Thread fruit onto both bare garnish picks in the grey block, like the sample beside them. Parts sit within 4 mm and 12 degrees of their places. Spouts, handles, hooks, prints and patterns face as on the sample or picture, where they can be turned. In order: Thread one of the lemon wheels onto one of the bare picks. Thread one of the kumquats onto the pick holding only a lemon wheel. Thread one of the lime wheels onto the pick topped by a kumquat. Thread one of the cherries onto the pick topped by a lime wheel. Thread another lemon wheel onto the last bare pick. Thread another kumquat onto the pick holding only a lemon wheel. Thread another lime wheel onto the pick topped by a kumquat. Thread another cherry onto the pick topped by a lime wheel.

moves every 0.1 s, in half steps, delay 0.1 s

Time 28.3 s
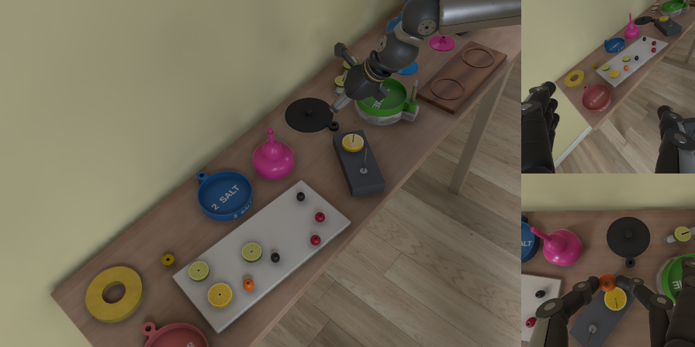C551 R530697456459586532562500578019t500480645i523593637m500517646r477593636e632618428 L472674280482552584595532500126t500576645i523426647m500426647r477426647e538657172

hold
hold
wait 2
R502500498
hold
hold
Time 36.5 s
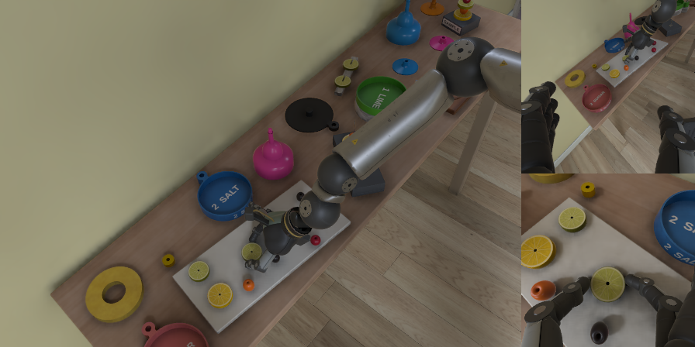C551 R476732379438578509511497599043t500468645i523602629m500529647r477602629e577637410 L472674280482552584595532500126t500576645i523426647m500426647r477426647e538657172

Rt500502499i500499501m500496499r500499501
Rt500503499i500496504m500496498r500497503
R502496502i500495505r500496504
R505482503i500495504r500494505
R507464507500502502500i500498502
R524452529498508502500i500499501r500498502
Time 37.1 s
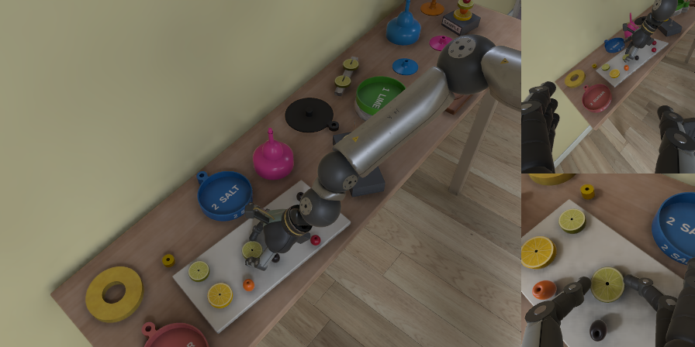C551 R477730380438578509511497599041t500469645i523597634m500528646r477598634e578636411 L471674280482552584595532500126t500576645i523426647m500426647r477426647e538657172

R542448553498516500500i500498501m500496500r500497502
R554450569500520500500i500499500
R559452575500522500500r500499501
R561454578500524500500i500498502r500499501
R559452579500524500500
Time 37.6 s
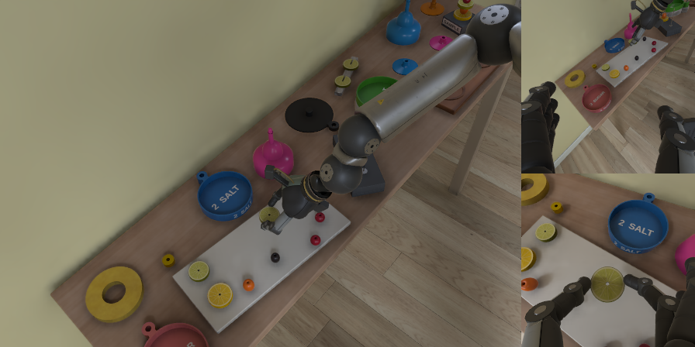C551 R489717396440578519527498596041t500469645i523596634m500528647r477595636e590628420 L472674280482552584595532500126t500576645i523426647m500426647r477426647e538657172

R559452577500522500500r500501499
R557452577500522500500i500501499
R559454579500524500500i500503498r500501499
R560454581500524500500
R560460581500522498500i500500499r500498501
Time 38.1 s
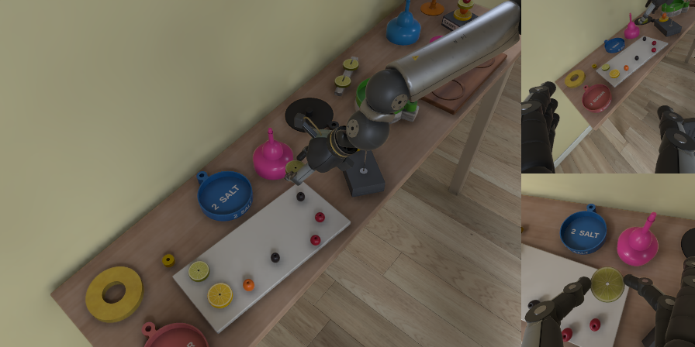C551 R505704418446578531548498588041t500469645i523596635m500528647r477595635e607621426 L472674280483552584595532500126t500576645i523426647m500426647r477426647e538657172

R562470580500520498500
R562482582500518500500i500499501e560488508
R564492586502518500500i500498502e559492504
R564496586502516500500e559496502 Le496498501
R562498582500514500500i500499500e555498501
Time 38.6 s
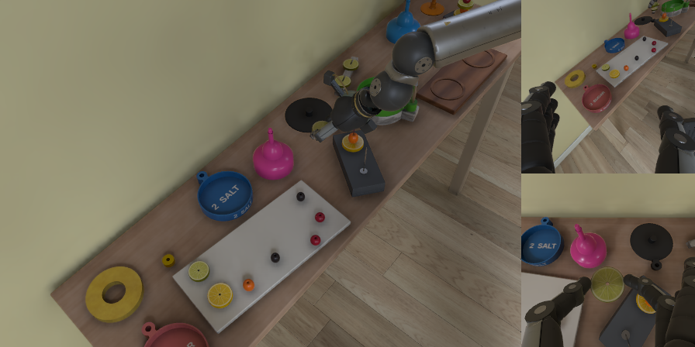C551 R521698442453578541563497578041t500469645i523595636m500528647r477593636e624617428 L472673280483552584595532500126t500576645i523426647m500426647r477426647e538656172

R549500560500512500500
R532496540i500499500
R515500518500504500500
hold
R500498498
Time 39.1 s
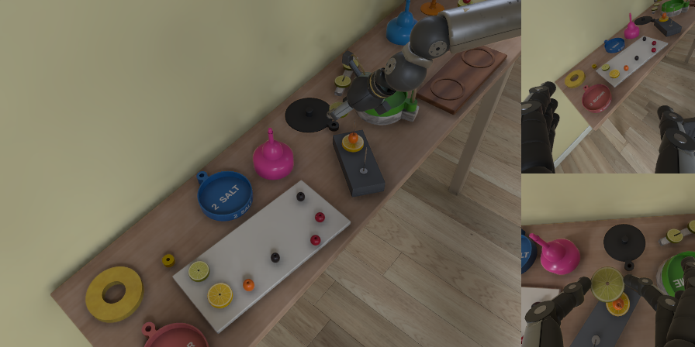C551 R530699454456578544569498573041t500469645i523593637m500528647r477593636e634617428 L472674280482552584595532500126t500576645i523426647m500426647r477426647e538657172

R502498498
hold
hold
R502498498
hold
hold
R502498498
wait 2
R512502496
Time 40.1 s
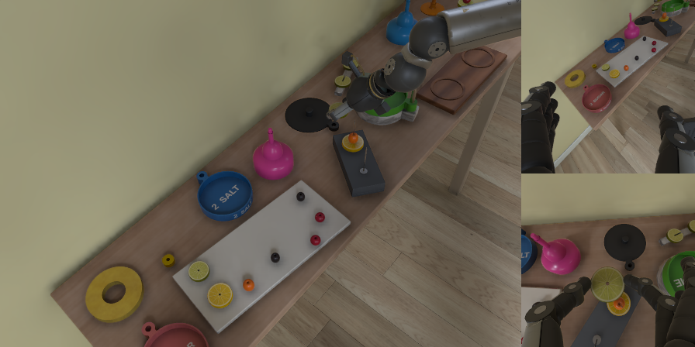C551 R530699454456578544569498573041t500469645i523592637m500528647r477593636e634617428 L472674280482552584595532500126t500576645i523426647m500426647r477426647e538657172

R521504493
R535508491
R543512490
R537510491
R527508492
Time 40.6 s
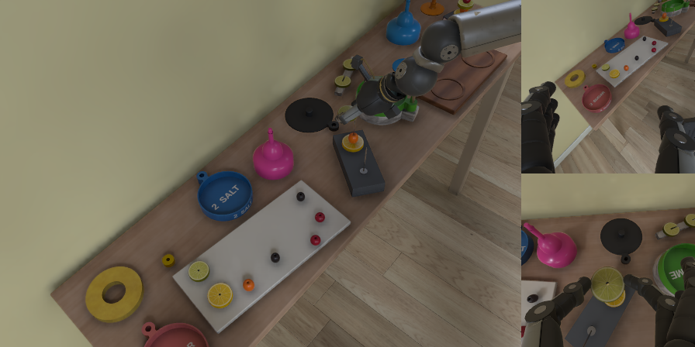C551 R537701452456578544569498573041t500469645i523592637m500528647r477593636e640618428 L472674280482552584595532500126t500576645i523426647m500426647r477426647e538657172

R513512494
R504516497
R500518500
R502522500
R502534500
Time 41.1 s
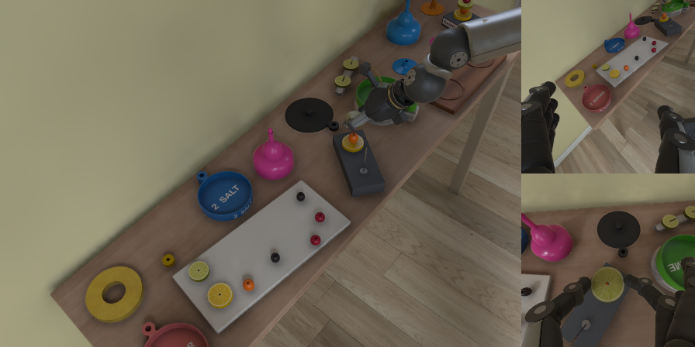C551 R540705451456578544569498573041t500469645i523592637m500528647r477593636e643620427 L472674280482552584595532500126t500576645i523426647m500426647r477426647e538656172

R502546500
R502546498
R502538498t500502500m500497499
R502522500t500501500m500499500
Rt500499500m500501500
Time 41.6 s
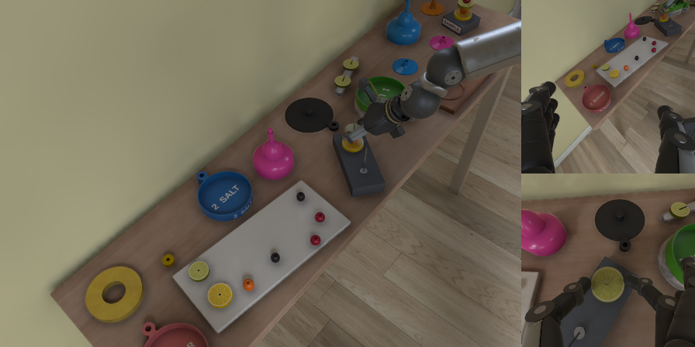C551 R540716451456578544569498573041t500469645i523592637m500528647r477593636e641624427 L472674280482552584595532500126t500576645i523426647m500426647r477426647e538656172

R502500498
Rt500498500m500501500
Rm500501500
Rt500496500m500503500
Rt500494500i500503498m500507500r500503498
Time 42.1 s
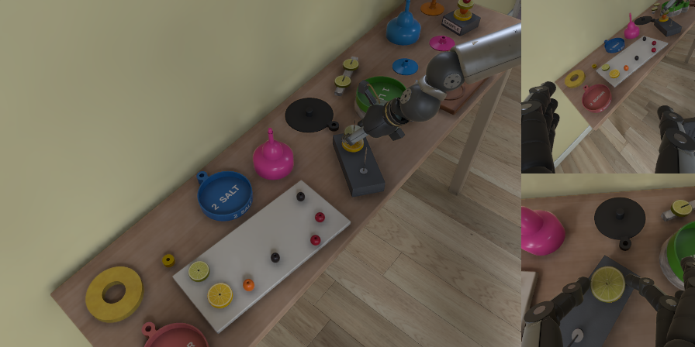C551 R540717451456578544569498573044t500467645i523592637m500530647r477593636e640624427 L472674280482552584595532500126t500576645i523426647m500426647r477426647e538657172

Rt500495500i500507495r500506496
Rt500497500i500507495r500507495
Ri500506495r500505495
R502494500i500504497r500503497
R502488500
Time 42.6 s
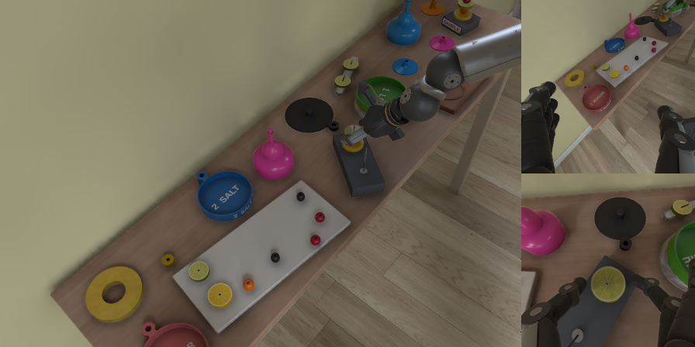C551 R540717451456578544569498573056t500462645i523599632m500536647r477600632e640624427 L472674280482552584595532500126t500576645i523426647m500426647r477426647e538656172

R502476498i500502499r500502498
R502462498
R499440490500496500500e508472501
R493426477500492500500t500502500m500498500
R479440450502486500500t500505500m500495500
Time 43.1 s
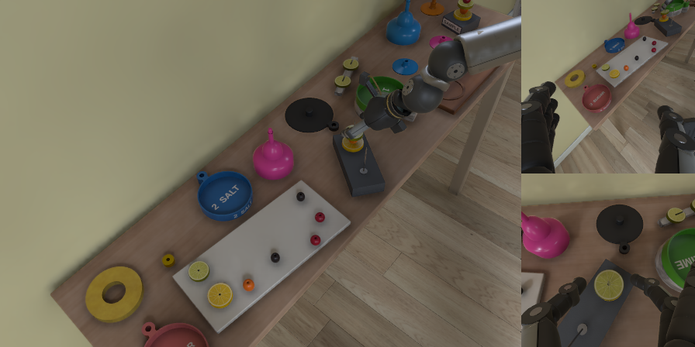C551 R540709450455578544568498573056t500462645i523601630m500536647r477602629e642621427 L472674280482552584595532500126t500576645i523426647m500426647r477426647e538656172

R468470428502480500500t500509500m500491500
R460492415500476500500t500507500m500493500
R459504407500474500500t500503500i500500499m500495499r500499501
R459510405500474502500i500502498m500498500r500501500
R459508407502474502500t500504500i500502498m500496500e452502505
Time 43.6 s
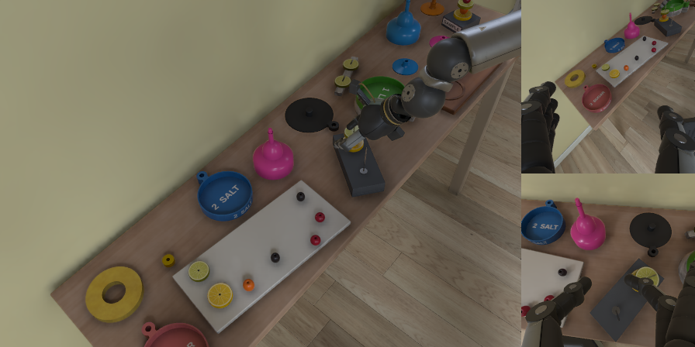C551 R530701431448578535553497585041t500469645i523600631m500528647r477602629e637619428 L472674280482552584595532500126t500576645i523426647m500426647r477426647e538656172

R459508407502474500500t500502500m500497500r500500501
R459510409500474500500t500503499i500501499m500496499r500496503
R462522418500476502500t500502500i500503497m500499500r500499501
R468538428500478502500i500503497m500497499
R481560452500486500500t500502500i500501499m500496500r500501499
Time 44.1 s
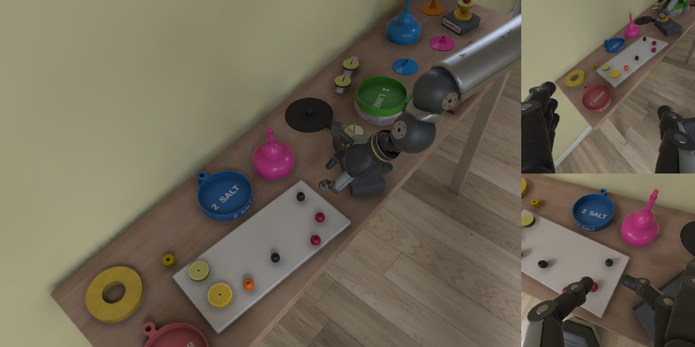C551 R519705406440577523531496595034t500472645i523599633m500524646r477599633e623621428 L471674280482552584595532500126t500576645i523426647m500426647r477426647e538656172

R493572479500494500500t500500501i500504497m500500501r500502498
R499562494t500501500i500503498m500502501r500502498e487532496
R502542498i500504496e492520497
R504520499e498508500
Ri500503497
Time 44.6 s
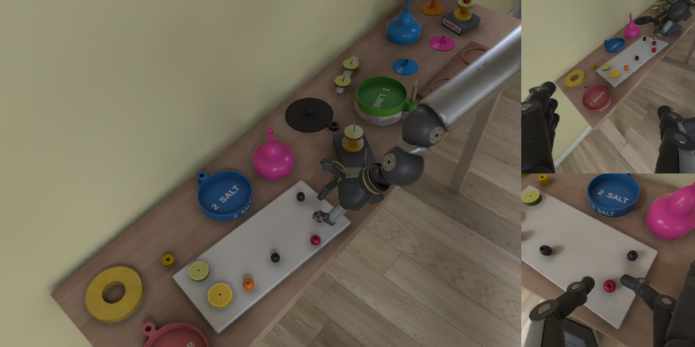C551 R516721399439577519525496597033t500473645i523601631m500524647r477602629e617630427 L472674280482552584595532500126t500576645i523426647m500426647r477426647e538657172

hold
hold
R503516504
R503534506
R502542502
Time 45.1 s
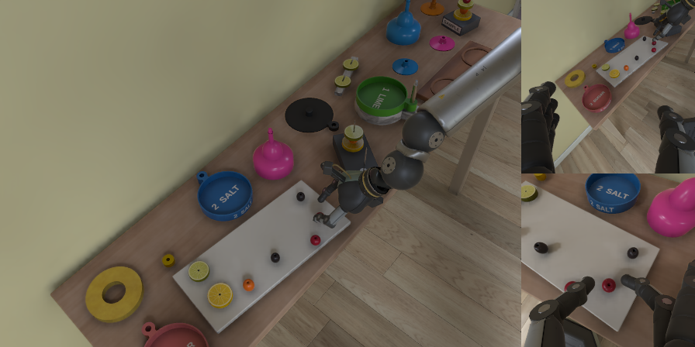C551 R516724400439577519525496597033t500473645i523600631m500525647r477603629e617631427 L472674280482552584595532500126t500576645i523426647m500426647r477426647e538657172

R502536502t500502500i500502498m500497500
R504524499t500505500m500494500
R502510500
Rt500505500m500494500
R502498500t500505500m500494500
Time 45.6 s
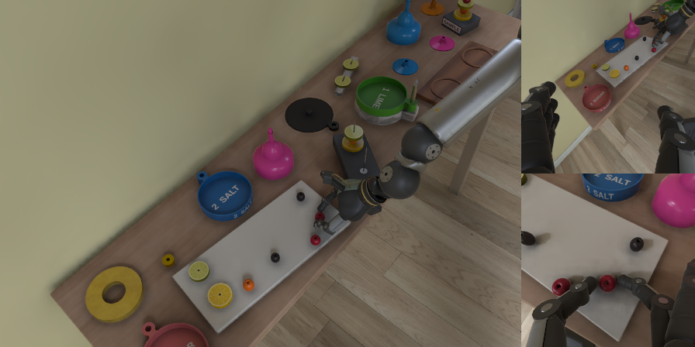C551 R516731400439577519525496597024t500477645i523600632m500519647r477603629e616635426 L472674280482552584595532500126t500576645i523426647m500426647r477426647e538657172

Rt500505500m500494500
Rt500505500m500494499
Rt500502499i500502498m500495498r500498502
Ri500500499r500495504
R502496500i500499500
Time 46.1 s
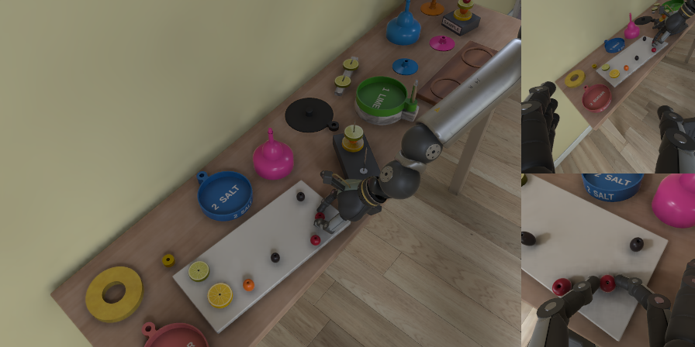C551 R516731400439577519525496597017t500480645i523599632m500515647r477602630e616635426 L472674280482552584595532500126t500576645i523426647m500426647r477426647e538657172

R502484500r500496504
R502466500t500503499i500501499m500497499r500495504
R504446497
R504430499
R505422503
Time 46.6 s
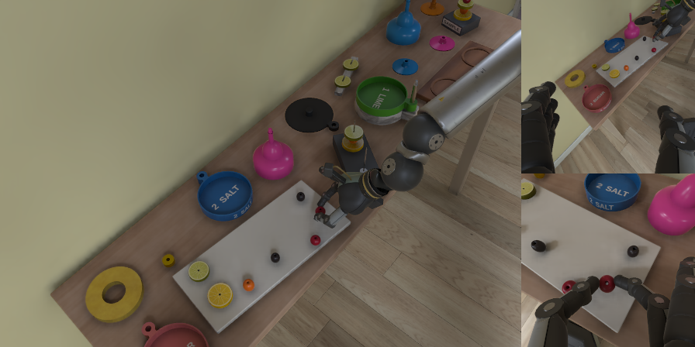C551 R516722400439577519525496597017t500480645i523594636m500515647r477595636e617632427 L472674280482552584595532500126t500576645i523426647m500426647r477426647e538657172

R507424509500504500500
R517428522500514500500e510458503
R527432537500522500500e517460504
R537446551500528500500e525470505
R545460564500532500500e530478500
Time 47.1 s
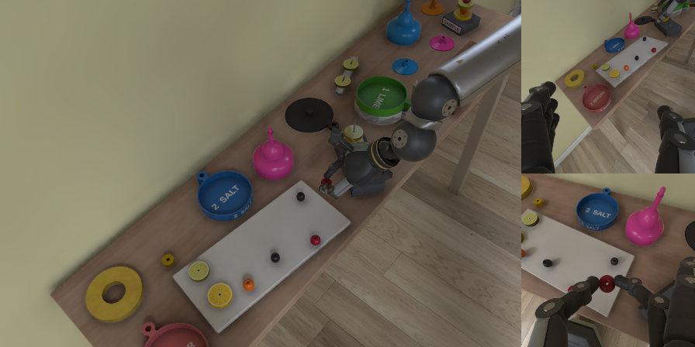C551 R520703406441577526536496593017t500480645i523594636m500515647r477594636e622621428 L471674280482552584595532500126t500576645i523426647m500426647r477426647e538657172

R551474574500530500500e540482500
R553486577500526500500
R556494581500522500500
R556498581500520500500
R555498579500520500500
